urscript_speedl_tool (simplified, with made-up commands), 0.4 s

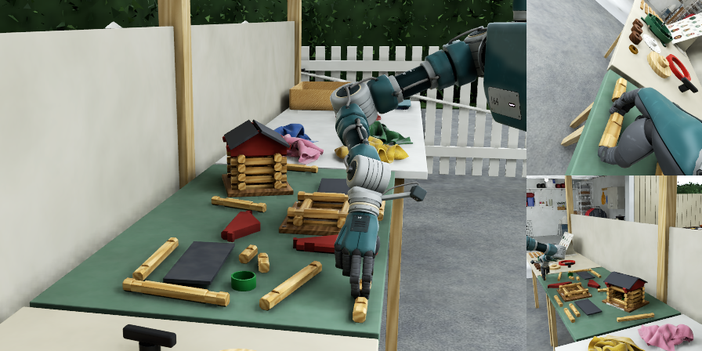R 192 505 1193, 1 100 -1, -32 0 -95, 54, tips 15 12 124, 24 81 125, 6 82 125, -10 40 62, -21 39 56. Base. Camera 524, 0 23 97, 100 1 0

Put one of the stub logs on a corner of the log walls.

speedl(in_tool([-0.010, -0.029, -0.060, 0.00, 0.00, 0.00]), a=5)
rq_move(168)
set_thumb([0.001, 0.004, 0.000])
set_index([0.002, 0.004, 0.000])
set_middle([0.000, -0.006, -0.002])
set_ring([0.000, 0.001, -0.007])
set_little([-0.001, 0.000, -0.005])
set_base([0.000, 0.000, 0.000])
